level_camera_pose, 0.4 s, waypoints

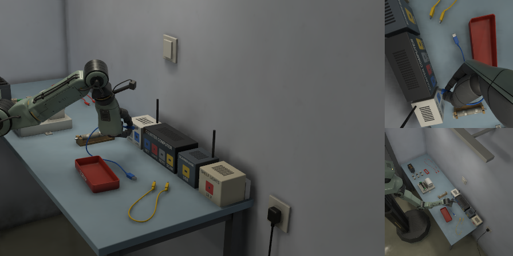R -191 637 1629, 33 47 82, -12 88 -46, 0, tips 20 44 148, 22 67 150, 8 54 76, -14 52 67. Base. Camera 747, 1 36 93, 100 -4 0
R452659657533547582488588454000t500500500i500500500m500500500r500500500 B500500500

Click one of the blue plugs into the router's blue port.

R449664664512532594491595469000t508541479i509459476
